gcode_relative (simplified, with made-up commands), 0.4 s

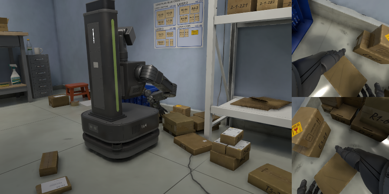R 555 93 89, 61 52 -60, -5 -73 -68, 31, tips 58 73 73, 27 113 89, 5 121 94, -18 114 90, -39 96 78. L 579 134 89, -14 -79 -60, -61 -40 68, 31, tips 58 -73 73, 28 -112 90, 5 -121 93, -18 -114 89, -39 -96 78. Base. Camera -918 -1102 673, 71 67 -22, 68 -73 -3

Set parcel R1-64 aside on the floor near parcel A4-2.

T1 G91 G1 X0.1 Y0.5 Z57.4
T2 G91 G1 X0.1 Y-0.2 Z57.2 A0.0 B0.0 C0.0 S31.6
T2 M100 (index) -0.5 -0.9 -1.4
